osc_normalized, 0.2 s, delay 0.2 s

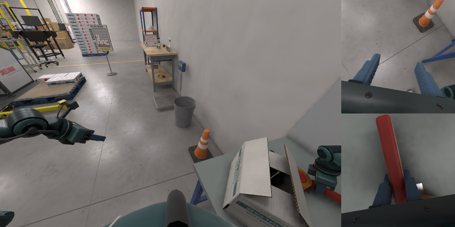R 339 -659 23, -24 -25 -94, -72 69 1, 22. L 429 336 233, 52 -24 -82, -43 -90 0, 66. Base. Camera 116 3 608, 79 3 -62, 4 -100 0

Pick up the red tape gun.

[0.000, 0.000, 0.000, 0.000, 0.000, 0.000, 0.17, 0.000, 0.000, 0.000, 0.000, 0.000, 0.000, -0.20, 0.000, 0.000, 0.000]
